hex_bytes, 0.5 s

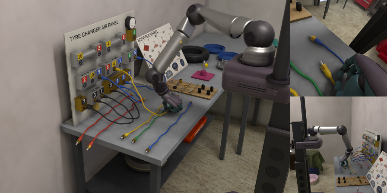R 142 812 1453, -6 98 21, 97 11 -24, 1, tips 17 34 106, 19 56 108, 6 45 62, -10 42 56, -22 42 51. Base. Camera 1616, 0 45 89, 100 -1 0

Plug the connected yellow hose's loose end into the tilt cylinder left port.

800800800800800800E097F47E87FB7F28247EE8007ED8888017F38437FF7EB84A800800800
